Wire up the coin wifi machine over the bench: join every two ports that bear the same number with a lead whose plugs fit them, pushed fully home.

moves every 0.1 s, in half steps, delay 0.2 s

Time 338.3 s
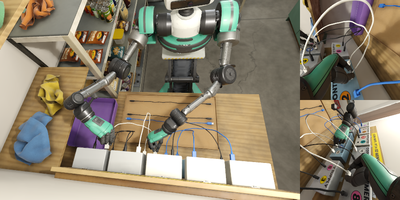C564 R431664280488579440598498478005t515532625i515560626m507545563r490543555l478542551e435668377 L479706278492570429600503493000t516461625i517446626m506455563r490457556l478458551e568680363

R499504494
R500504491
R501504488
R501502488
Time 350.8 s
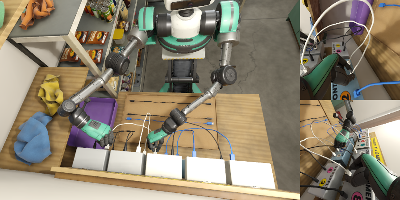C564 R431664279500584445599494491005t515533624i516560625m507545562r490543555l478542551e437653375 L479706278493570429600503493002t515466624i516441625m506457570r490460561l478459555e569681363

Rt500511497i502489497e503486501 L500486509t500501500m500500502r500500502
Rt500510497i501490497e499508498 L502490504i500501501l500500501
Ri501490497e497510499 Lr500500502
Re497510499 L500500500
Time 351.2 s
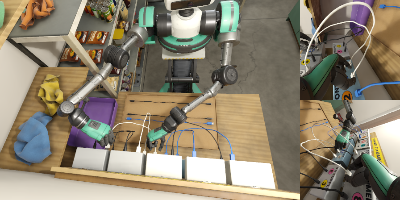C564 R432664280501585448600494492005t515533624i516560626m507545562r490543555l478542551e440642376 L479704279493570429600503493017t515475624i515430625m507457574r490460564l479461559e570681363

Rt502510498e497510499 Li500501500
Re497510499
Re497508499
Re497508499
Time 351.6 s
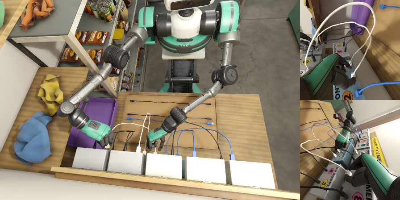C564 R431664280501586448600494492005t515533625i516560626m507545562r490543555l478542551e440642376 L479704279493570429600503493016t515475624i515431626m507457574r490460566l479461560e570680363

Re497508499
Re497508499
Re497508499
hold
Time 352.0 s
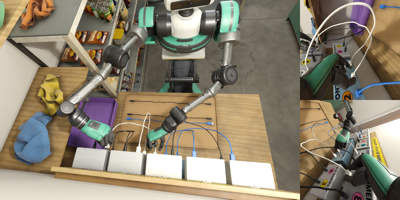C564 R431664280501586448600494492005t515533625i516560626m507545562r490543555l478542551e440642376 L479704279493570429600503493016t515475624i515431626m507457574r490460566l479461560e570680363

hold
hold
hold
hold
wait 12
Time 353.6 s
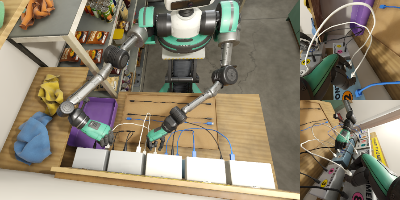C564 R431664280501586448600494492005t515533625i516560626m507545562r490543555l478542551e440642376 L479704279493570429600503493016t515475624i515431626m507457574r490460566l479461560e570680363

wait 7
Rt500510497
hold
hold
hold
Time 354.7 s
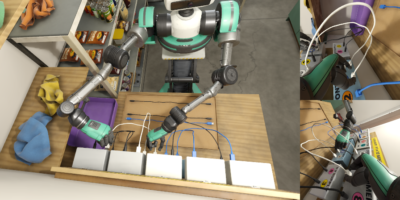C564 R431664280501586448600494492005t515533625i516560626m507545562r490543555l478542551e440642376 L479704279493570429600503493016t515475624i515431626m507457574r490460566l479461560e570680363

hold
hold
hold
hold
hold
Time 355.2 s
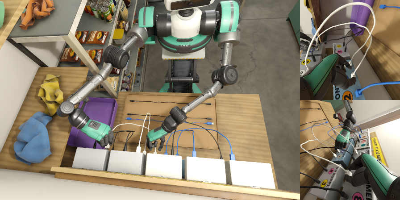C564 R431664280501586448600494492005t514533625i516560626m507545562r490543555l478542551e440642376 L479704279493570429600503493016t515475624i515431626m507457574r490460566l479461560e570680363

hold
hold
hold
hold
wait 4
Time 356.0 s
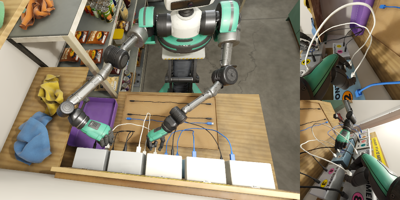C564 R431664280501586448600494492005t514533625i516560626m507545562r490543555l478542551e440642376 L479704279493570429600503493016t515475624i515431626m507457574r490460566l479461560e570680363

hold
hold
hold
hold
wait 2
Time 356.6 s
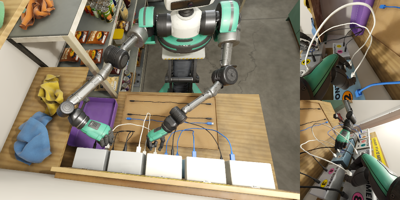C564 R431664280501586448600494492005t514533625i516560626m507545562r490543555l478542551e440642376 L479704279493570429600503493016t515475624i515431626m507457574r490460566l479461560e570680363

hold
hold
hold
hold
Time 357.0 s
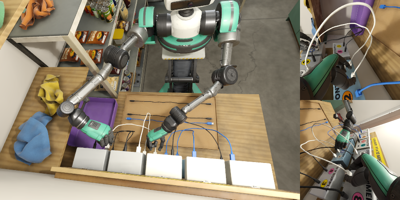C564 R431664280501586448600494492005t514533625i516560626m507545562r490543555l478542551e440642376 L479704279493570429600503493016t515475624i515431626m507457574r490460566l479461560e570680363

Rt502510497
hold
hold
hold
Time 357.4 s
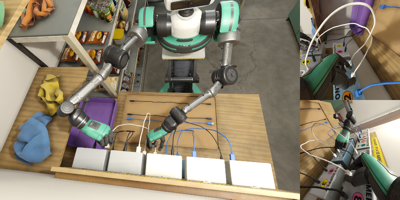C564 R431664280501586448600494492005t514533625i516560626m507545562r490543555l478542551e440642376 L479704279493570429600503493016t515475624i515431626m507457574r490460566l479461560e570680363

hold
hold
hold
hold
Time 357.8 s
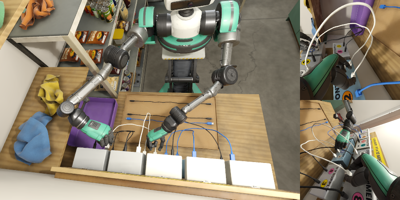C564 R431664280501586448600494492005t515533625i516560626m507545562r490543555l478542551e440642376 L479704279493570429600503493016t515475624i515431626m507457574r490460566l479461560e570680363

hold
hold
hold
hold
